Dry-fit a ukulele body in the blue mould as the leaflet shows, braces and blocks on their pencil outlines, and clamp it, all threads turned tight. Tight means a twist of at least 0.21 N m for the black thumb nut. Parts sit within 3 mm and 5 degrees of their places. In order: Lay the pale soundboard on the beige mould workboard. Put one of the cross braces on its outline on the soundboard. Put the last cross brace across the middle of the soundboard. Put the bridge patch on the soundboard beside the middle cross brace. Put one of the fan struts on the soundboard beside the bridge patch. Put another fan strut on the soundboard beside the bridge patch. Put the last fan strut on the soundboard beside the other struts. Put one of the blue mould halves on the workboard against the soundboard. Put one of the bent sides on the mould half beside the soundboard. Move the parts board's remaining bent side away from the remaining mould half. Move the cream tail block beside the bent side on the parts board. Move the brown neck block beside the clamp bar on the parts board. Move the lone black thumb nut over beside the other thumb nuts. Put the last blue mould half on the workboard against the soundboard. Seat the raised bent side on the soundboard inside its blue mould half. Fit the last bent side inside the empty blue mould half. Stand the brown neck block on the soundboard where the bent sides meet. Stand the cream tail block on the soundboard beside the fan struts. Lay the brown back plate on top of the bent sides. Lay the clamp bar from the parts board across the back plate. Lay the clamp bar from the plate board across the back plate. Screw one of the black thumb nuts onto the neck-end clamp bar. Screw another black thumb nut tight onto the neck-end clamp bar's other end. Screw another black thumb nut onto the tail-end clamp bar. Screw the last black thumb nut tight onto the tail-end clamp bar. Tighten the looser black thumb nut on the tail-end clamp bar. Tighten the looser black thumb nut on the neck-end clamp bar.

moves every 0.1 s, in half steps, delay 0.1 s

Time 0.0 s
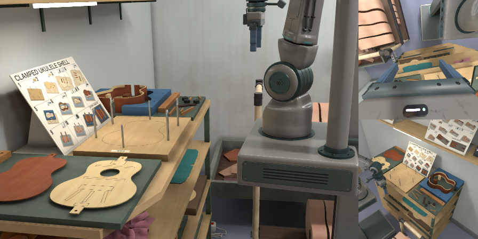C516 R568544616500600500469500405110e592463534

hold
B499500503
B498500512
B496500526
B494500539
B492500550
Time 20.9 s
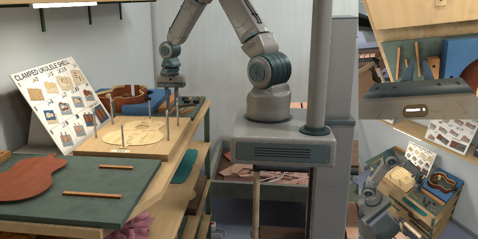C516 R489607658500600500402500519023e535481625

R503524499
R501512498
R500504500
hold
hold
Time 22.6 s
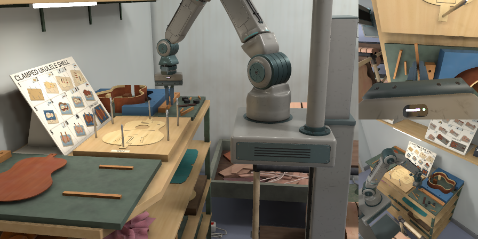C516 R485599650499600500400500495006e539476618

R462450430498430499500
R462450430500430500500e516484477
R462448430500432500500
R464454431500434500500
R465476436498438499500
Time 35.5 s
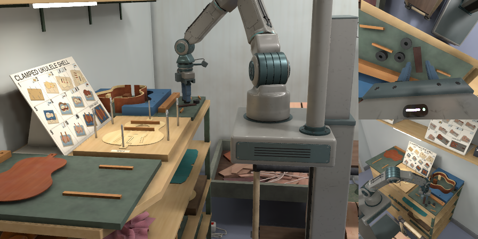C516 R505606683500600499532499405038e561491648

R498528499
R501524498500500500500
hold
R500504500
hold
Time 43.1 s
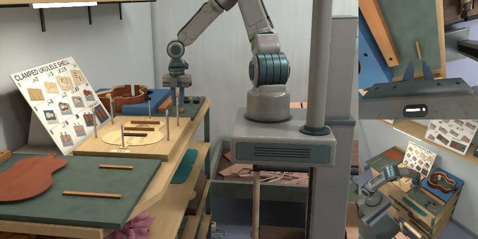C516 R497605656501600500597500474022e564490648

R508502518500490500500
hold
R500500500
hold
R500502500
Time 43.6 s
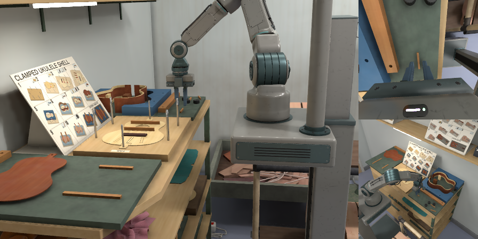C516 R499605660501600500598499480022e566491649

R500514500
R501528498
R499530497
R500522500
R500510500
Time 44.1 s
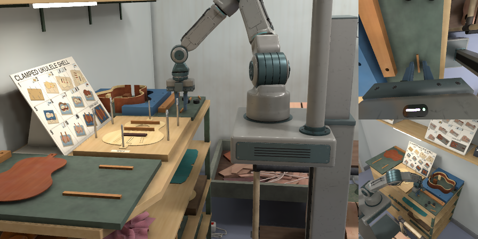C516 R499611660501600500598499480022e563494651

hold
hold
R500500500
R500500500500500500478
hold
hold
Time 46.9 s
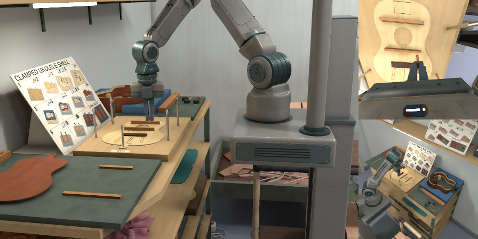C516 R469598578500600500600500498005e522485619

R477520431500496500500e446526473
R485528461
R494530483
R499518495
R500506500
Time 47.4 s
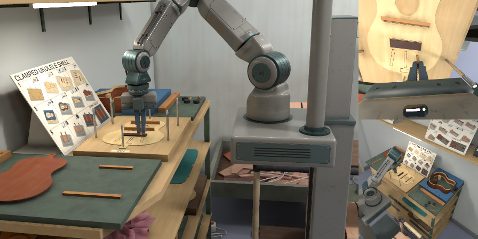C516 R465604565500600500600500501005e512491614

hold
hold
hold
hold
R500510500
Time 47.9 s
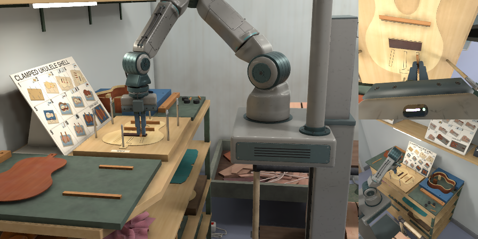C516 R465604565500600500600500501005e512491615

R500520500500498500500
R500522500
R500516500
R500510500
R500504500
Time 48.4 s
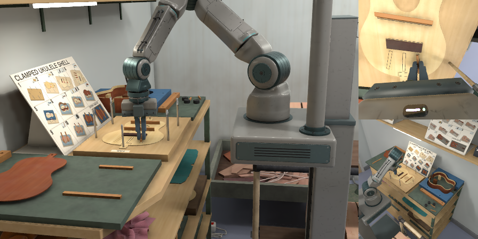C516 R465609565500600500600500502005e510493614

hold
hold
hold
R500500500500500500511
hold
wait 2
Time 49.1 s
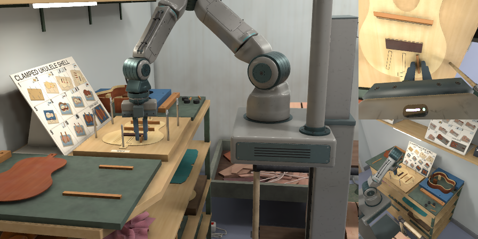C516 R465609565500600500600500502016e510493614

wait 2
R501480505500504500500
R506462513500508500500
R514462536500520500500
R520474560500534500500
R529486582500546500500
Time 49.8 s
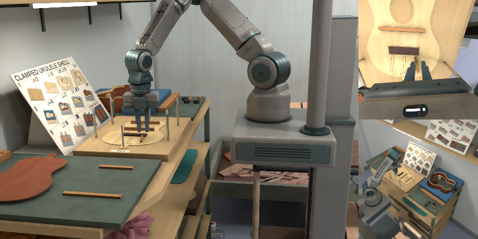C516 R467601573500600500599500486016e519486616

R534494593500554500506e561472526
R534498596500556500500
R533498598500556500500
R536498597501556498500
R536498597501556498500
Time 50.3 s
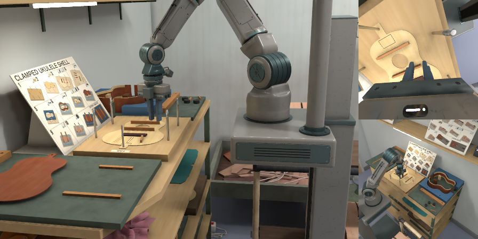C516 R477600599500600500579500438022e535479621

R533500598500556500500
R534500596500556500500
R536498597500556500500e540494519
R536500597500556500500
R535502599500556500500
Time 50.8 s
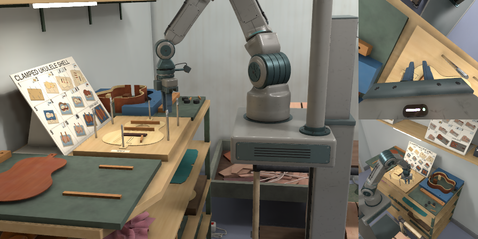C516 R487600626500600499535499406022e546477625

R534502596501556498500
R534500596501556498500
R534502596500556500500
R533504598500556500500
R533504598501556498500e519514527
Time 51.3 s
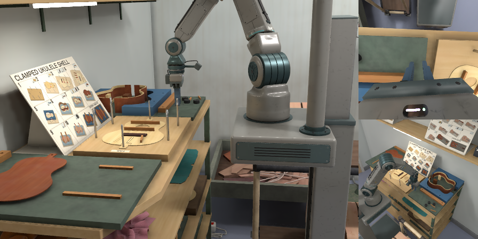C516 R497601652500600499482499402022e552478630

R534506596501556498500e518516529
R536506597502556501500e513516529
R534506596502556501500e511518529
R534506596500556500500
R534508596500556500500
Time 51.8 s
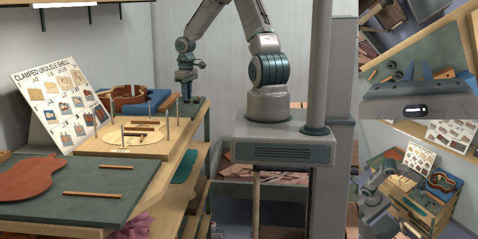C516 R507603679500600499434499425022e556483639

R536508597501556498500
R534506596501554498500
R534506596502554501500
R534506593502552501500
R531506583501548498500e503534534
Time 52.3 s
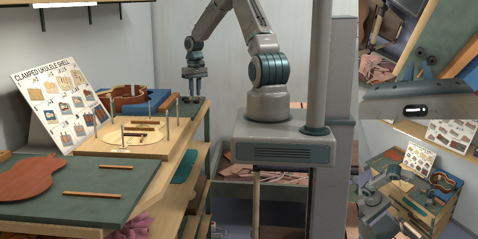C516 R517604705500600499405499468022e556492648

R520504560501536498500
R514502540502524501500
R505502519
R501500505
R500500500500500500500
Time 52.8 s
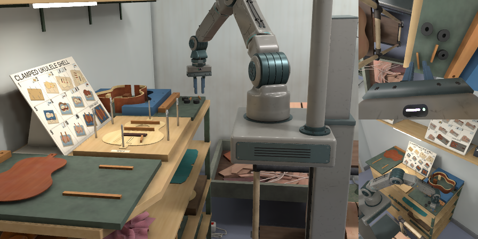C516 R521605715500600500401500487022e557496653

hold
R501502498
R501514498
R501526498
R500528500
R500520500
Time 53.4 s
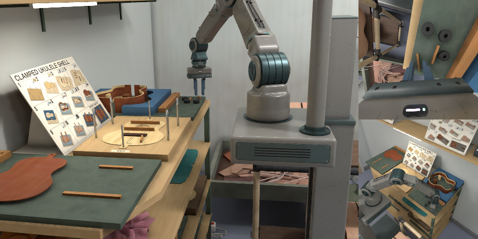C516 R521609715500600500401500487022e556498654

R498510499
hold
hold
hold
R500500500501500498478
hold
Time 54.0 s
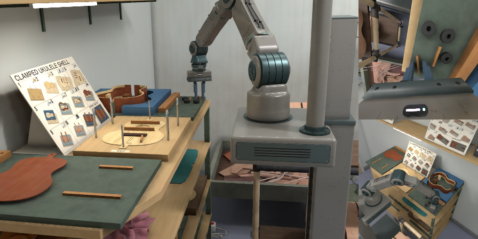C516 R521611715500600500401500487022e556499654

R500500500500500500500
hold
hold
hold
R499480495
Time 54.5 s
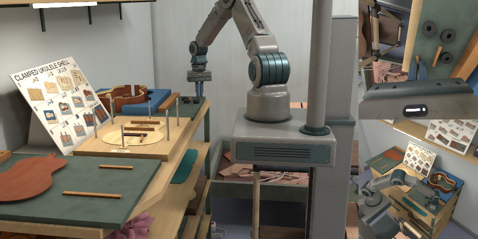C516 R521611715500600500401500487005e556499654

R495460485
R484456460500502500500
R471466435500504500500
R463474416500506500500
R459478407498506499500
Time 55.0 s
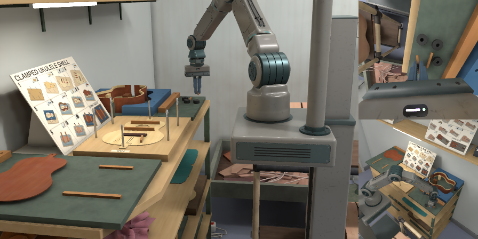C516 R516602704500600500401500489005e554488644

R459482403498506499500e485462450
R459482403500506500500e488464449
R458482404500506500500
R457482403497506501500
R457482403497506501500
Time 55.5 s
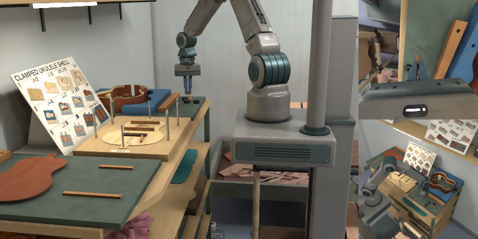C516 R504597678500600500400500495005e549479630

R461482404500506500500
R459484403500506500500
R457486403500506500500
R458488404500506500500
R459492403498506499500e489488463
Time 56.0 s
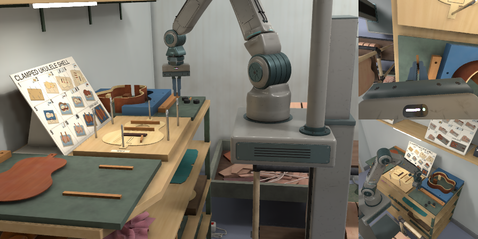C516 R492593651500600500400500501005e544472615

R458498402497506501500
R457502403499506502500
R458504402500506500500
R458508402500506500500
R458512404500506500500
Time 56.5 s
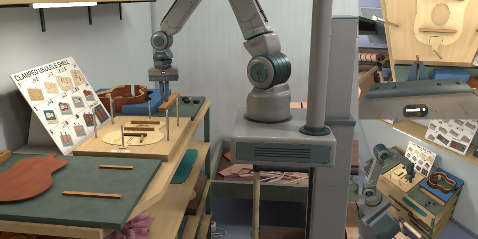C516 R480593625500600500400500507005e538471606

R458514404500506500500
R459514403499506502500
R459514403499506502500e463512476
R458514404498506499500
R457514403500506500500
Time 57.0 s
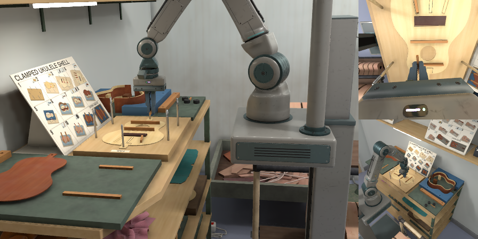C516 R469597598500600500401500513005e527474598

R459514403500506500500
R460514405499506502500
R461512412499506502500
R466512423
R477518448500502500500
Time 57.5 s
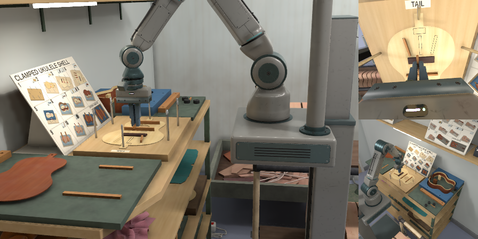C516 R457601573500600500402500519005e516480587

R489522475e478518494
R497514494
R499504497
R501500498
hold
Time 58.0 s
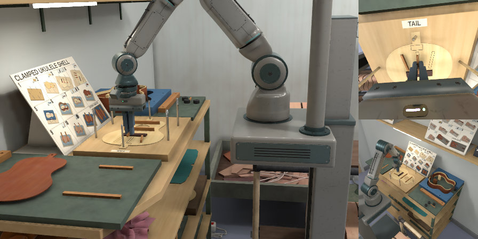C516 R455604567500600500402500519005e513482586

hold
hold
hold
R501498503
hold
hold
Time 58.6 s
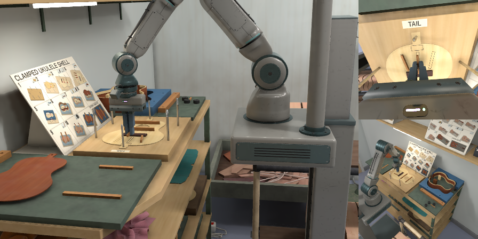C516 R455604568500600500402500519005e513482586

hold
R500512500
R500522500
R500522500
R500516500
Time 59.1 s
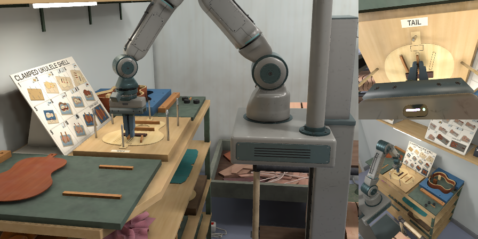C516 R455607568500600500402500519005e511484586

R500508500
hold
hold
R500500500500500500511
hold
hold
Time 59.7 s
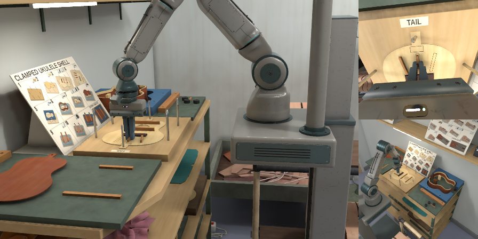C516 R455608568500600500402500519016e511484585

hold
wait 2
R502482504
R507468511
R519470534
R531480557
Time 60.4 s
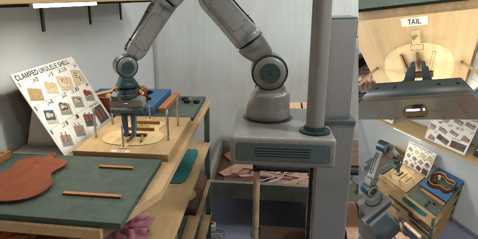C516 R456604569500600500402500519016e515481587

R541486577
R548490585500500500506
R550492589e542480543
R551492592
R550492594
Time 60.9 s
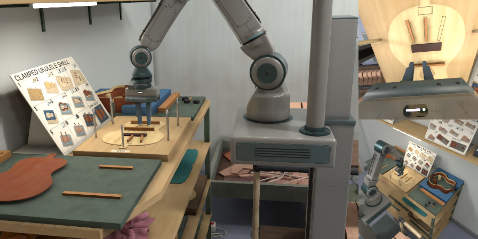C516 R468601591500600500402500519022e527475597

R550492589
R550492589
R549492591
R551492592
R548492593
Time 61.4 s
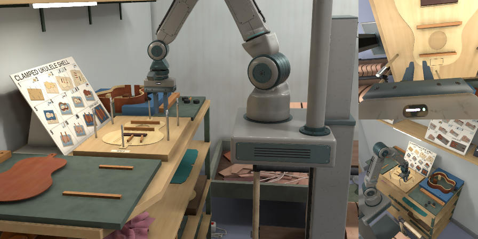C516 R483599616500600500402500519022e538471605

R545494593
R543498594e526502538
R537500595e522508545
R532502600
R528506599
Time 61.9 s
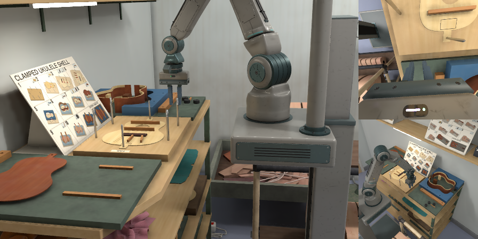C516 R494598639500600500402500519022e544472613

R523508599
R522508601
R521510603
R520512602
R520512602
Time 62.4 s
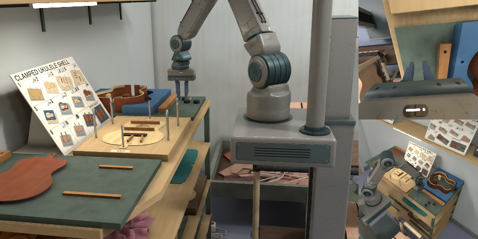C516 R501600670500600500402500519022e546479629

R518510601e513536558
R518510601
R520510602
R520510602
R518510596
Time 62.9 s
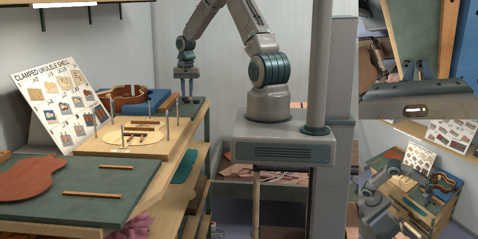C516 R507603698500600500402500519022e549490645

R517510586
R511506564
R508504542
R505502519
R501500505
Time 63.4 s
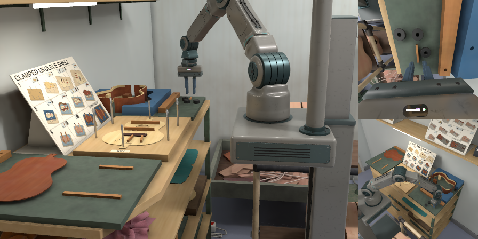C516 R511605716500600500402500519022e549499653

hold
hold
hold
R500514500
R500528500
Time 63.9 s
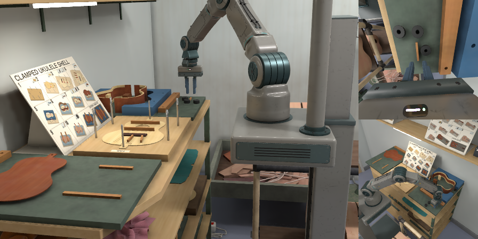C516 R511605716500600500402500519022e549499653

R500530500
R500522500
R500510500
hold
hold
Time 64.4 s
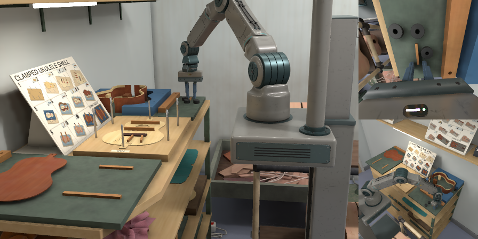C516 R511611716500600500402500519022e548502654

R500500500500502500478
hold
hold
hold
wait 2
R499478497
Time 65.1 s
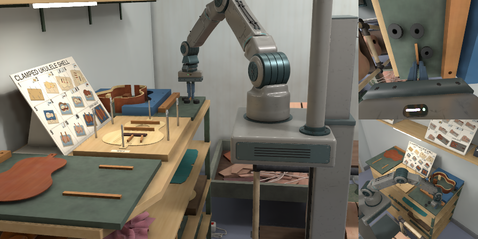C516 R511611716500600500402500520005e548502654

R499460495500496500500e513480489
R494456478500488500500
R489466455500478500500
R478474427500462500500
R475482407498452499500
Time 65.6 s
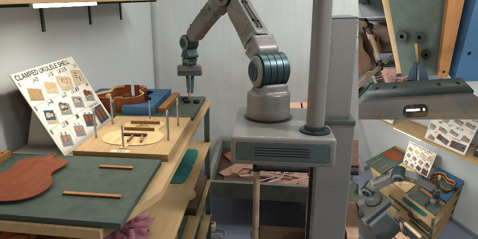C516 R509602709500600501400500507005e550493648

R473486399498448499500
R472488396498448499500
R474486397500448500500e507464460
R473486399499448502500
R473486399497448501500
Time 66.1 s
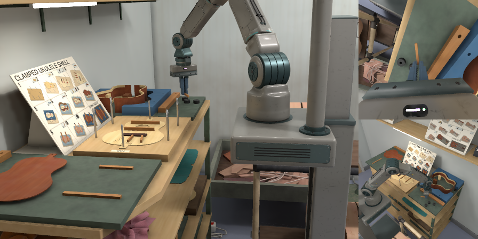C516 R501598681500600501409500459005e551482636

R471488398498446499500
R472488396500446500500
R472486396500448500500
R471486398498448499500e498484467
R469490399498448499500e496488475
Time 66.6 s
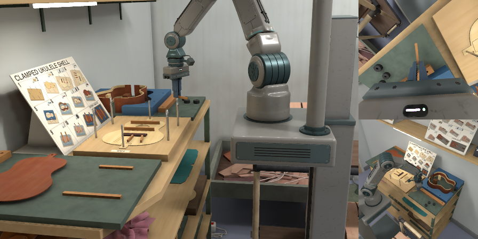C516 R493595653500600500441500420005e550475624

R465494401498448499500
R460496401500446500500
R457500403499446502500
R453504406497446501500
R449508408498448499500
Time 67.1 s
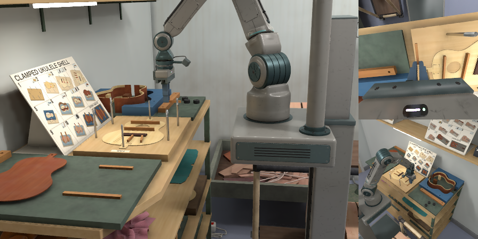C516 R482594626500600500488500401005e544474619

R445510408500448500500e451520501
R444510410499448502500e448524502
R443510411499448502500e443526499
R444510410500446500500e439530494
R444510410500446500500e438534492
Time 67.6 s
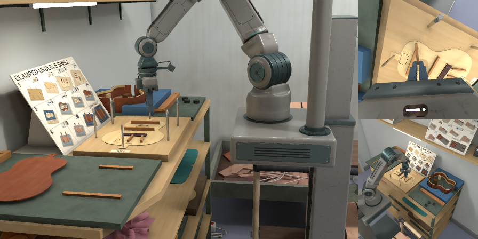C516 R466596601500600500538500407005e528481619

R444510410499448502500e435536488
R444510410499448502500e435540485
R444510410500448500500e433544480
R445510411500448500500e433546475
R450510418499452502500e440544472
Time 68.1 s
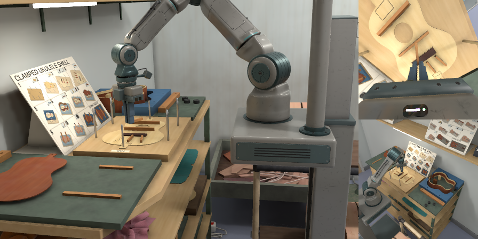C516 R451599576501600500578499437005e510493614

R457512431499460502500e449540473
R472518453499474502500e463532481
R485522478500486500500e475522490
R495516493e489512496
Re498504499
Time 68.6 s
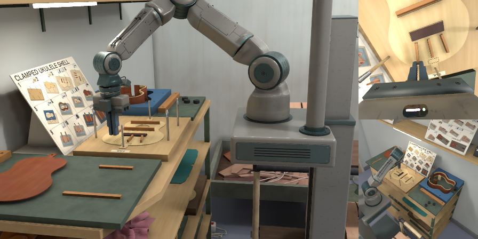C516 R442603563501600500592499460005e501500610

hold
hold
R502510501
R500520500
R500520500
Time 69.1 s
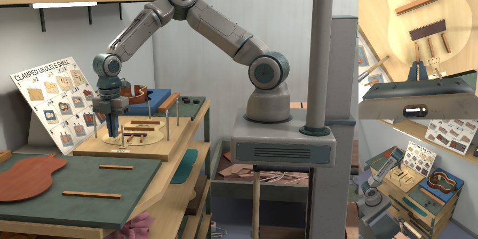C516 R442606563501600500592499460005e500502610

R500516500
hold
R500504500
hold
hold
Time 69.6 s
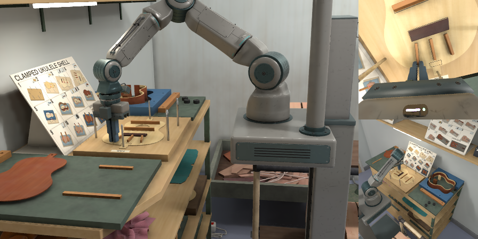C516 R442609563501600500592499460005e499503609

R500498500499500502511
hold
hold
hold
hold
hold
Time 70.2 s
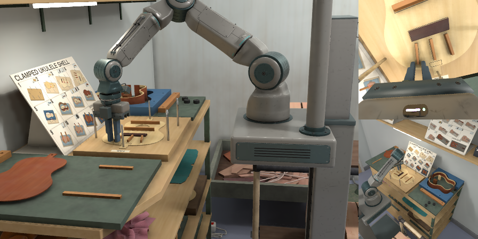C516 R442608563500600500592500460016e500502610

R501482505
R503464515
R508460542500498500500
R513466570500496500500
R516470588501496498500e544480551
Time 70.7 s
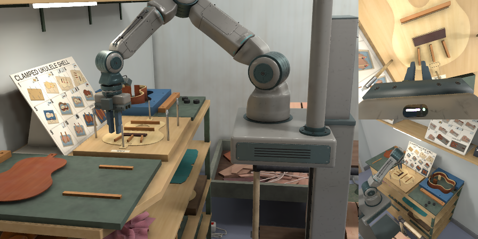C516 R444601572500600500592500462016e506497614

R518472596501496498540e549484556
R519474599500496500540e552482553
R518474601500496500540e554484547
R518474601500496500540e551486543
R518474601500496500500e552490542
